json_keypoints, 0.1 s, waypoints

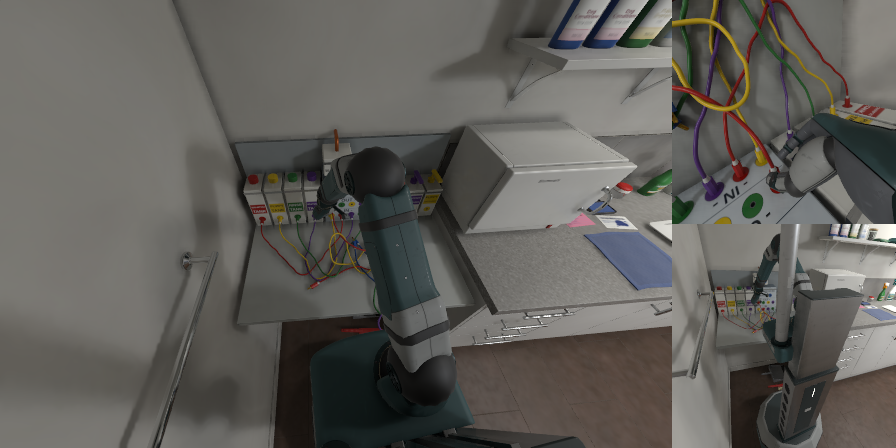R 674 73 970, 58 -50 -65, 6 81 -58, 13, tips 15 27 124, 15 66 125, 6 44 74. Base. Head -10 49. Camera 17 160 1661, 64 -11 -76, -17 -99 0
{"arm": {"points": [604.5, 133.2, 1047.5, 672.5, 59.6, 979.5, 674.5, 86.3, 960.5], "thumb": [14.9, 27.2, 124.2], "index": [15.5, 66.5, 125.2], "middle": [6.2, 43.5, 74.2]}, "base": [0.0, 0.0, 0.000], "head": [-0.169, 0.861]}

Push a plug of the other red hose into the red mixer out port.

{"arm": {"points": [599.7, 141.1, 1059.9, 668.9, 68.6, 992.0, 670.5, 95.5, 972.9], "thumb": [14.9, 28.0, 124.2], "index": [14.8, 66.4, 125.2], "middle": [6.3, 43.7, 74.4]}, "base": [0.5, 0.0, -0.001], "head": [-0.171, 0.861]}
